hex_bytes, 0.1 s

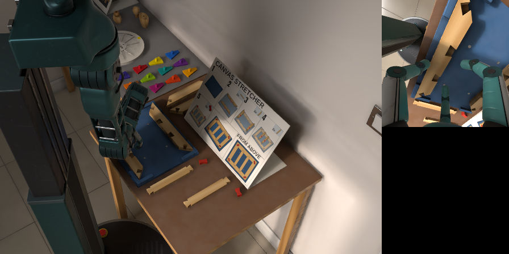R -238 1394 1100, 2 100 2, 85 -3 52, 72, tips 0 -44 153, 38 22 152, -38 22 152. Base. Camera 1457, 0 76 64, 100 0 0

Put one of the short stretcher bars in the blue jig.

8698D57828047FF911818800800800800800800800800800800800800
